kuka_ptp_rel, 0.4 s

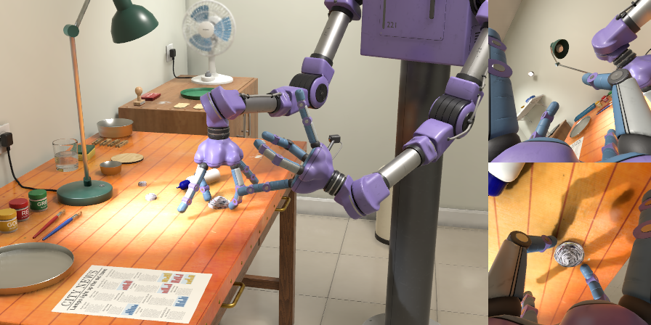R joints 30 -1 68 41 -121 -48, 656 -253 18, 0 0 -100, 0 100 0, 73, tips 0 -47 179, 146 0 157, 1 46 178, -142 0 161. L joints 25 -8 49 146 -83 -12, 709 -42 236, 41 -77 48, -87 -50 -5, 74, tips 0 47 179, 144 0 160, 0 -47 179, -144 0 160. Camera 1916 990 681, -70 -64 -30, -67 74 -1

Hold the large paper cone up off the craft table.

R: PTP_REL {A1 0.10, A2 0.02, A3 0.05, A4 0.15, A5 -0.23, A6 0.13}
R: GRIP(60.6)
R: SET_thumb({thumb_x 0.0, thumb_y 5.3, thumb_z -0.1})
R: SET_middle({middle_x 0.3, middle_y -4.9, middle_z -0.4})
L: GRIP(73.6)
